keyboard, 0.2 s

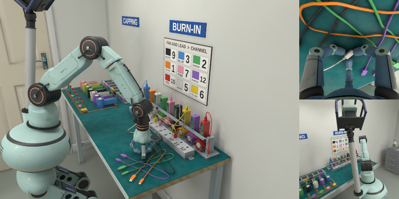R -36 681 992, 0 100 3, -82 1 -57, 23, tips 0 -19 132, 16 10 131, -17 10 133. Base. Camera 683, 0 37 93, 100 1 0

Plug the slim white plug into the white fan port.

> index 1 0 1
